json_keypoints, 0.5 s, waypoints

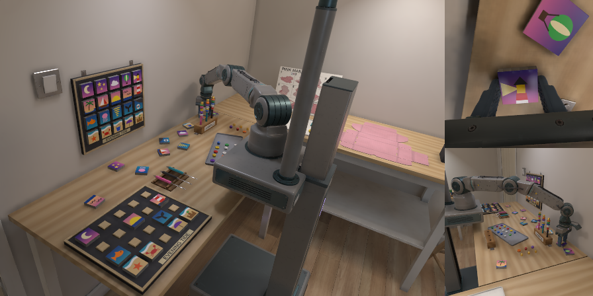R 618 -441 814, 0 0 -100, -92 -39 0, 49. Base. Camera -259 1006 1536, 40 -78 -48, -86 -50 9
{"arm": {"points": [618.2, -440.7, 933.7, 649.9, -427.6, 813.6, 586.1, -454.7, 813.8]}, "base": [0.0, 0.0, 0.000]}

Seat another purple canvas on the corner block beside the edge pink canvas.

{"arm": {"points": [617.9, -439.5, 979.1, 646.9, -427.6, 859.0, 588.5, -452.4, 859.2]}}
